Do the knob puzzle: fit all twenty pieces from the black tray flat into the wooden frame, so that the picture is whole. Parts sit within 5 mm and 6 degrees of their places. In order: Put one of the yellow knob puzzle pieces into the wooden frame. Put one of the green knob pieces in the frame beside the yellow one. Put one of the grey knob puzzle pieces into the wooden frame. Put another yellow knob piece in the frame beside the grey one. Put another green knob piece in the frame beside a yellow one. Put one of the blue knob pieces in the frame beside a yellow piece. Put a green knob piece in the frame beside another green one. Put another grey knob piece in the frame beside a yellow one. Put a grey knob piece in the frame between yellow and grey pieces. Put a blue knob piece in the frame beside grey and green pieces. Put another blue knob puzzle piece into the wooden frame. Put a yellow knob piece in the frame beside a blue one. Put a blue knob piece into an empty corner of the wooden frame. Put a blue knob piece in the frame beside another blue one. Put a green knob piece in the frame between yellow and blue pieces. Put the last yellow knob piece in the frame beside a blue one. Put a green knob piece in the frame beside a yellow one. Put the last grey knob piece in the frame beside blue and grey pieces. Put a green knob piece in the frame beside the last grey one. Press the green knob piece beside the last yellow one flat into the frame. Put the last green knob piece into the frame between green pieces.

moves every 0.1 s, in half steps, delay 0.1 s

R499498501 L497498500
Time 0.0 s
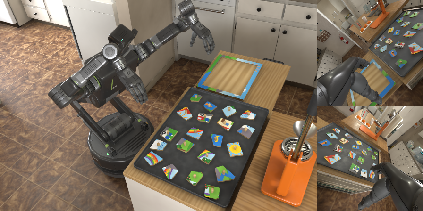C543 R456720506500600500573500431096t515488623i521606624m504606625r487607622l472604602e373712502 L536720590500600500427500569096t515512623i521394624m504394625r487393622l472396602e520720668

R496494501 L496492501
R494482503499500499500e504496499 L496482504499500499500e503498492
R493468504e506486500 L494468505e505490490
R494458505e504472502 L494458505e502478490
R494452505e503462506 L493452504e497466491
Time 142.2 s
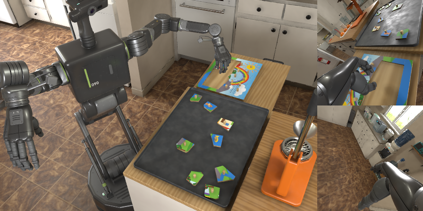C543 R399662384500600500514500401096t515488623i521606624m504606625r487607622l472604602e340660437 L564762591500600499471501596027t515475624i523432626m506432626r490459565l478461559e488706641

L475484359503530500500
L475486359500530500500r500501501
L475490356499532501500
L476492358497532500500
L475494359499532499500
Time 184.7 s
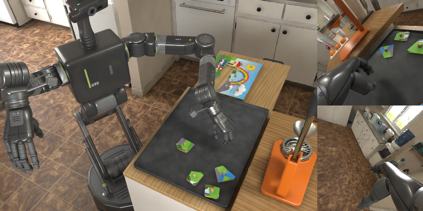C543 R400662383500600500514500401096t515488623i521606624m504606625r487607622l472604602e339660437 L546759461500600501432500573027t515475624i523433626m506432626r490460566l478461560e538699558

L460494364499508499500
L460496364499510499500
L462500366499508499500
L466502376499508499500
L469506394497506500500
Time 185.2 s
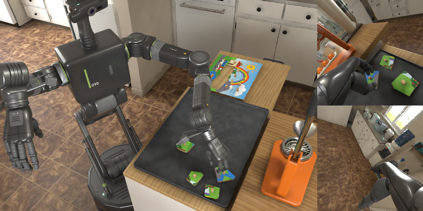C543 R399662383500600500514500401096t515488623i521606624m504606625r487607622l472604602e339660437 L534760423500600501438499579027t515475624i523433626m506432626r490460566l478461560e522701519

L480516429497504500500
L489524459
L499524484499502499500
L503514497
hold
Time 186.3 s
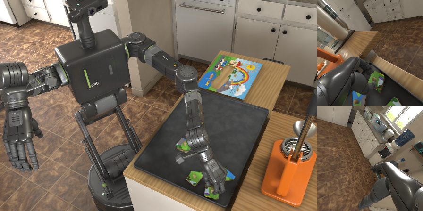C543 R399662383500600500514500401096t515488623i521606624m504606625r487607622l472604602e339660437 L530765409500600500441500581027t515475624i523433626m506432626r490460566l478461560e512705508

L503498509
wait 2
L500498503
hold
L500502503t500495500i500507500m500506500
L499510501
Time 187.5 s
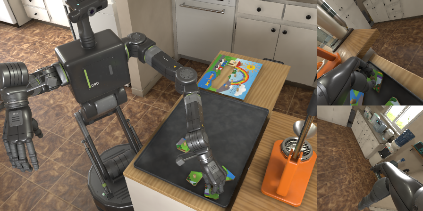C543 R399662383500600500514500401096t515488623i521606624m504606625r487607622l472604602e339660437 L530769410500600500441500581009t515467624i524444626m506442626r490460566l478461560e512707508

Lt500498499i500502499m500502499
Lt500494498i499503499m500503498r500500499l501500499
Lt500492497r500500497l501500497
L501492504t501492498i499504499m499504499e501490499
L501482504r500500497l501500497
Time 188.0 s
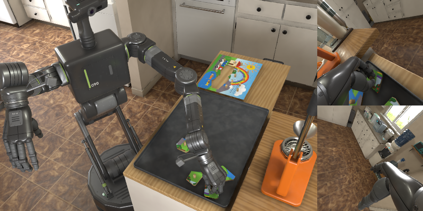C543 R399662383500600500514500401096t515488623i521606624m504606625r487607622l472604602e339660437 L530770410500600500441500581005t515466624i524448626m507444625r490460564l479461558e512708508

L504464507500498500500m500504498r500500497
L507446516499494501500t500493498l500500498
L520444536499486501500r500500497l500500498
L536458565500474500500
L552478594501464501500m499505498r500499498l500499498
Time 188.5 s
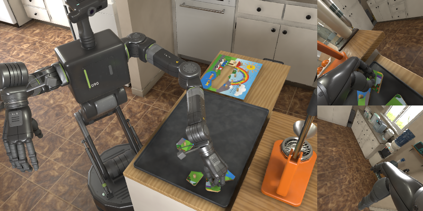C543 R399662383500600500514500401096t515488623i521606624m504606625r487607622l472604602e339660437 L533760414500600500435500576004t515465624i524448626m507444626r490460560l479461554e516702511

L562490612501456501500e556484577
L567496624500452500500e554486584
L565498628500448500500r500499499l500499499e547490585
L560500628501448501500e537496580
L557498628501448501500e531494583
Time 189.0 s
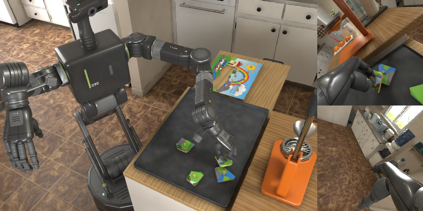C543 R399662383500600500514500401096t515488623i521606624m504606625r487607622l472604602e339660437 L549758443500600499411500545004t515465624i524448626m506444626r490459558l478459552e530699531

L557498630503448500500e526496580
L555500632503448500500e522498581
L551498633501448501500e517496583
L548500636501448501500e513498581
L545498636503448500500e509496582
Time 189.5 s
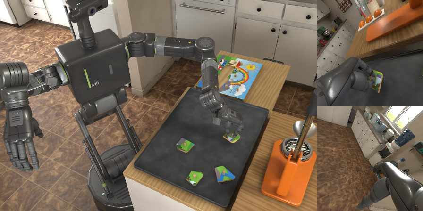C543 R399662383500600500514500401096t515488623i521606624m504606625r487607622l472604602e339660437 L562758475500600499400500502004t515465624i524448626m506444626r490458557l478459552e537698552

L543500636501448499500e505496581
L540500638500446500500
L537498638501446501500
L533498637501448501500
L531498635501448501500
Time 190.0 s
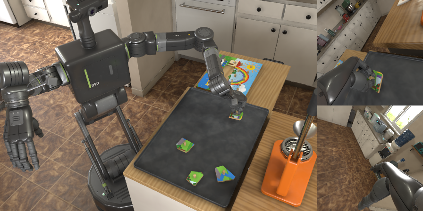C543 R400662383500600500514500401096t515488623i521606624m504606625r487607622l472604602e339660437 L573758509500600500409500458004t515465624i524448626m506444626r490458557l478459552e538697574

L528498638500448500500
L524498639501448499500
L521498639503448500500
L520500641501448501500
L517502641500448500500
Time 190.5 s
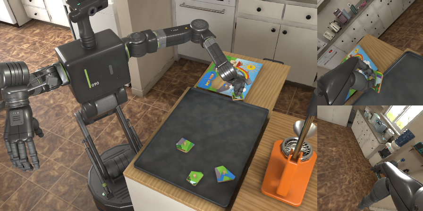C543 R400662383500600500514500401096t515488623i521606624m504606625r487607622l472604602e340660437 L580758544500600500437500422004t515465624i524448626m506444626r490458557l478459552e534696593

L513506636500448500500
L510508639500448500500
L507510639500450500500
L503510637501450499500
L500510637503450500500
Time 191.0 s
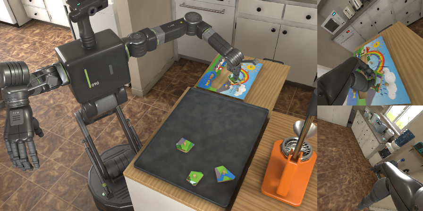C543 R400662384500600500514500401096t515488623i521606624m504606625r487607622l472604602e340660437 L584761579500600499478499403004t515465624i524448626m506444626r490458557l478459552e527693609

L499508636501450501500e476496536
L497508637500450500500e478500532
L496512627500454500500
L494518610500460500500
L492528582501470499500
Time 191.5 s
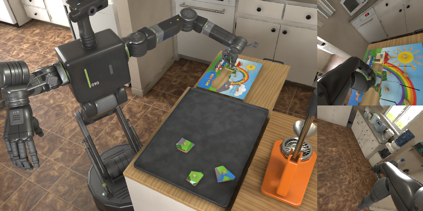C543 R400662384500600500514500401096t515488623i521606624m504606625r487607622l472604602e339660437 L584765613500600499520499402004t515465624i524448626m506444626r490458557l478459552e521692617

L494536549501482499500
L497532520
L500520503501498501500
L499508499
hold
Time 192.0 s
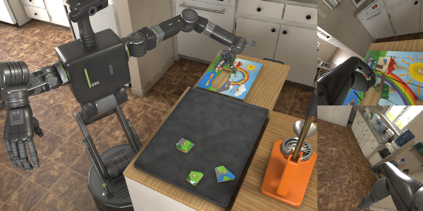C543 R400662384500600500514500401096t515488623i521606624m504606625r487607622l472604602e339660437 L583772622499600500531500405004t515465624i524448626m506444626r490458557l478459552e522692616

L499498499
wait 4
L497498497
L497496494
L497496494
hold
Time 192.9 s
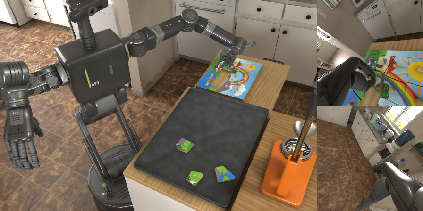C543 R399662384500600500514500401096t515488623i521606624m504606625r487607622l472604602e339660437 L583772622500600500531500405004t515465624i524448626m506444626r490458557l478459552e522692616

hold
hold
L500498500503504500500
L504502502507512502500
L507504502510516502500
L504504502506512500500
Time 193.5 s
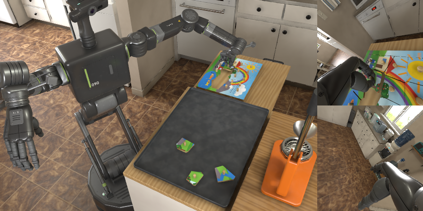C543 R399662384500600500514500401096t515488623i521606624m504606625r487607622l472604602e339660437 L583773622499600502528502404004t515465624i524448626m506444626r490458557l478459552e522692616

L500502500
L499504501
L499506499
L500506500
L500504503
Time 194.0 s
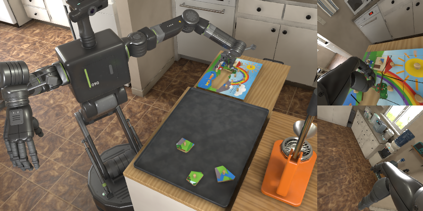C543 R399662384500600500514500401096t515488623i521606624m504606625r487607622l472604602e339660437 L584775622499600504523505403004t515465624i524448626m506444626r490458557l478459552e523692615

L500502503
L499502499t499493498r499499500
hold
L499498499
hold
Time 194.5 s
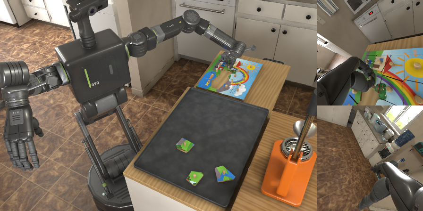C543 R399662384500600500514500401096t515488623i521606624m504606625r487607622l472604602e339660437 L584776623499600505523505403004t515465624i524449626m506444626r490458557l478459552e523693614

hold
L499498499503498503500t500496499i499502500m500503499
L497500497t500499500i500501500m500501500
L497500497503500503500t500501500i500499500m500499500
Lt500501500i500498500m500499500
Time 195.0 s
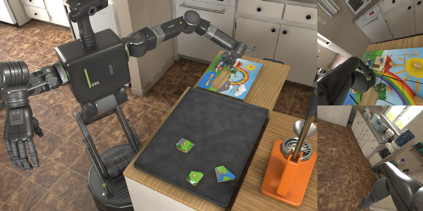C543 R399662384500600500514500401096t515488623i521606624m504606625r487607622l472604602e339660437 L584776623498600506523506403004t515466624i524449626m506444626r490458558l478459552e524693613

L499498499t500502500i501493501m500498500
L499494499t500502500i500496500m500497500
L499486499t500507499i501487500m500493499r500500502l500500502
L499474499t500509500i501483500m500491500r500500503
L496456487500504500500t500505500m500493500r500502506l501502505
